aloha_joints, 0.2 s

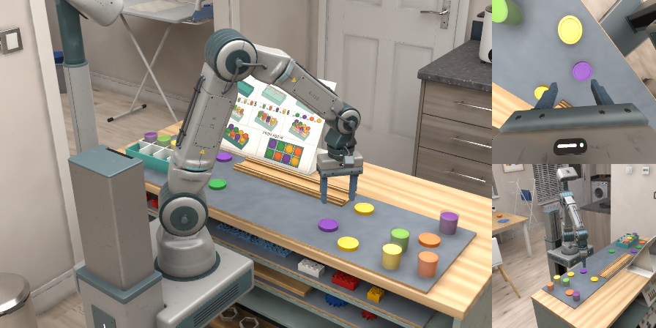R joints 43 14 13 117 -4 50 -77, 415 -215 97, -1 1 -100, -76 65 1, 65. Torso joints 490. Base. Camera -840 -948 910, 69 57 -44, 63 -78 -2
[0.745, 0.246, 0.226, 2.041, -0.070, 0.873, -1.340, 0.59, 0.490, 0.000, 0.000, 0.000]

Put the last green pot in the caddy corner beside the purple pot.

[0.818, 0.317, 0.187, 1.941, -0.079, 0.898, -1.450, 0.59, 0.490, 0.000, 0.000, 0.000]
